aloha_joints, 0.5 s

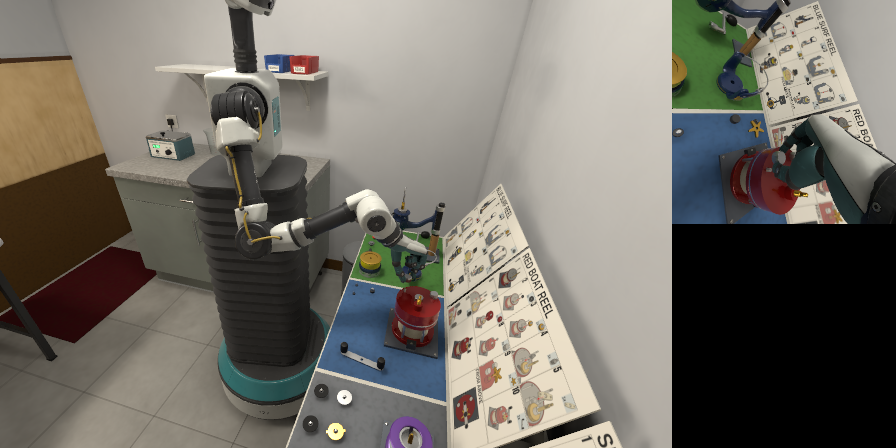R joints 9 26 110 31 -76 -28, 487 -333 160, 14 -22 -97, 85 53 0, 7, tips 15 32 124, 15 63 125, 7 45 63, -10 42 56, -22 42 51. Torso joints 425. Base. Camera 334 -1015 712, -6 86 -51, 100 8 2
[0.152, 0.454, 1.911, 0.545, -1.330, -0.484, 0.07, 0.015, 0.032, 0.124, 0.015, 0.063, 0.125, 0.007, 0.045, 0.063, -0.010, 0.042, 0.056, -0.022, 0.042, 0.051, 0.425, 0.000, 0.000, 0.000]

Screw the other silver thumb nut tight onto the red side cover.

[0.119, 0.527, 1.890, 0.625, -1.271, -0.504, 0.00, 0.016, 0.038, 0.122, 0.017, 0.057, 0.123, 0.007, 0.045, 0.064, -0.011, 0.042, 0.057, -0.021, 0.041, 0.052, 0.425, 0.000, 0.000, 0.000]
